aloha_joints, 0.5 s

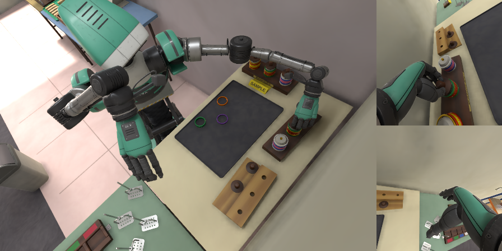R joints 133 6 -76 52 -106 102 -128, 582 -21 473, 1 0 -100, 99 -17 1, 96, tips 15 -12 123, 21 106 124, 4 106 125, -13 107 122, -28 104 102. L joints 88 64 -70 41 116 -83 -76, 552 538 114, 1 -1 -100, -64 77 -1, 13, tips 15 -31 124, 21 -61 125, 4 -59 124, -12 -55 121, -28 -57 109. Torso joints 203. Base. Camera 865 65 985, -53 5 -85, 40 89 -20
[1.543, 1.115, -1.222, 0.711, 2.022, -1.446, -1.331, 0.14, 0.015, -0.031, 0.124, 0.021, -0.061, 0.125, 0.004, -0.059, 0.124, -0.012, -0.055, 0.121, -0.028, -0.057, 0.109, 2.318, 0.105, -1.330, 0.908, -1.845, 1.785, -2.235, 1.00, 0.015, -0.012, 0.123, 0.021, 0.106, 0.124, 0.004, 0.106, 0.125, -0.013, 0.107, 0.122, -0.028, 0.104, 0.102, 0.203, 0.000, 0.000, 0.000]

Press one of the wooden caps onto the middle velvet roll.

[1.541, 1.103, -1.212, 0.688, 2.022, -1.452, -1.341, 0.00, 0.016, -0.045, 0.120, 0.021, -0.054, 0.123, 0.005, -0.055, 0.124, -0.012, -0.056, 0.121, -0.028, -0.058, 0.109, 2.320, 0.095, -1.331, 0.892, -1.847, 1.782, -2.242, 1.00, 0.015, -0.012, 0.123, 0.021, 0.106, 0.124, 0.004, 0.106, 0.125, -0.013, 0.107, 0.122, -0.028, 0.104, 0.102, 0.203, 0.000, 0.000, 0.000]
